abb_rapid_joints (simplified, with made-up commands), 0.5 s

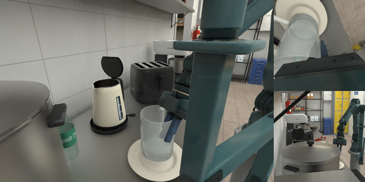R joints -56 8 130 -13 18 -20, 173 362 133, 5 44 -90, -99 12 1, 10. Camera -41 648 412, 71 -60 -37, -65 -76 -2
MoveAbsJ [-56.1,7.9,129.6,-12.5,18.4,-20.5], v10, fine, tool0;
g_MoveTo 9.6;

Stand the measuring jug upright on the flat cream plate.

MoveAbsJ [-56.4,10.7,131.6,-11.7,13.6,-21.6], v50, fine, tool0;
g_MoveTo 0.0;
